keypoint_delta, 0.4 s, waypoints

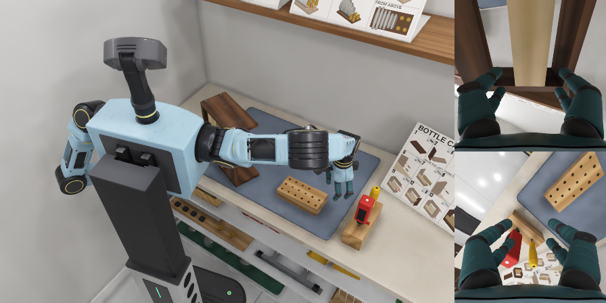R 289 1048 845, 1 100 4, -13 -4 99, 54, tips 19 -35 131, 19 35 131, -19 36 131, -19 -35 131. L -183 1040 1179, 86 0 50, -50 0 86, 86, tips 19 51 131, 19 -51 131, -19 -51 131, -19 51 131. Base. Camera 1291, -6 71 71, 100 8 0

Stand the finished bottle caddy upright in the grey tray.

R499598500500499505501499496t500500500i500500500m500500500r500500500 L504597503501499500500501500i500500500m500500500r500500500 B500500500
